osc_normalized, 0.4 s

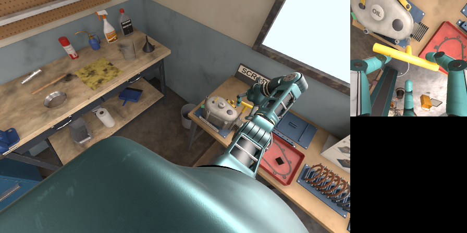R 626 87 282, -1 0 -100, 4 -100 0, 78, tips 0 -47 153, 41 24 153, -41 24 153. Base. Camera 77 49 889, 36 37 -86, 72 -69 0

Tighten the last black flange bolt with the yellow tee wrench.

[-0.015, 0.056, -0.002, -0.006, -0.002, -0.664, -0.05, 0.000, 0.000, 0.000, 0.000, 0.000, 0.000, 0.000, 0.000, 0.000, 0.000, 0.000, 0.000]
